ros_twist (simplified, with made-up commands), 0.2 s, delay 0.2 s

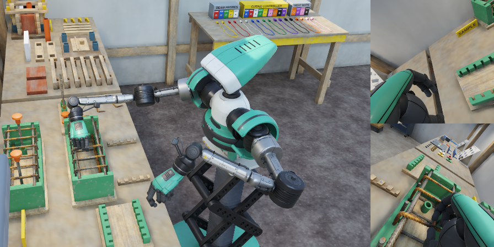R 599 -253 127, -11 14 -98, 13 98 12, 5, tips 17 32 106, 18 62 108, 6 43 74, -10 40 66, -21 39 59. L 462 300 274, 0 0 -100, -100 -6 0, 41, tips 15 -19 125, 24 -74 125, 6 -74 126, -9 -40 65, -21 -39 60. Base. Camera 885 1249 1284, -38 -74 -55, -91 41 7

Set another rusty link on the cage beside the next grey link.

right_twist: {linear: {x: 0.001, y: 0.017, z: -0.001}, angular: {x: -0.10, y: 0.00, z: 0.00}}
right_gripper: {position: 0.004}
right_thumb: {thumb_x: 0.000, thumb_y: 0.000, thumb_z: 0.000}
right_index: {index_x: 0.000, index_y: 0.000, index_z: 0.000}
right_middle: {middle_x: 0.000, middle_y: 0.000, middle_z: 0.000}
right_ring: {ring_x: 0.000, ring_y: 0.000, ring_z: 0.000}
right_little: {little_x: 0.000, little_y: 0.000, little_z: 0.000}
left_twist: {linear: {x: 0.000, y: 0.000, z: 0.000}, angular: {x: 0.00, y: 0.00, z: 0.00}}
left_gripper: {position: 0.040}
left_thumb: {thumb_x: 0.000, thumb_y: 0.000, thumb_z: 0.000}
left_index: {index_x: 0.000, index_y: 0.000, index_z: 0.000}
left_middle: {middle_x: 0.000, middle_y: 0.000, middle_z: 0.000}
left_ring: {ring_x: 0.000, ring_y: 0.000, ring_z: 0.000}
left_little: {little_x: 0.000, little_y: 0.000, little_z: 0.000}
cmd_vel: {linear: {x: 0.000, y: 0.000}, angular: {z: 0.00}}
